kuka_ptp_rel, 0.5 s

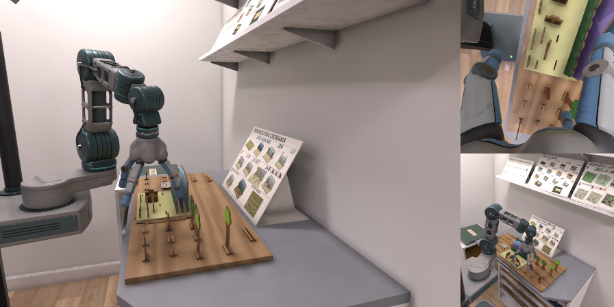R joints -21 90 2 116 -10 69 -20, 341 -194 134, 1 14 -99, 76 -64 -8, 160, tips 0 -92 158, 121 0 141, 0 92 158, -122 0 140. Torso joints 571. Base. Camera 200 -1030 410, 42 88 -20, 90 -43 1

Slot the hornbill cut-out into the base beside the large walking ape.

PTP_REL {A1 1.26, A2 -0.51, A3 -0.71, A4 -2.24, A5 -0.80, A6 3.05, A7 -0.78}
GRIP(122.4)
SET_thumb({thumb_x 0.0, thumb_y 18.1, thumb_z 0.0})
SET_middle({middle_x 0.0, middle_y -16.1, middle_z 0.0})
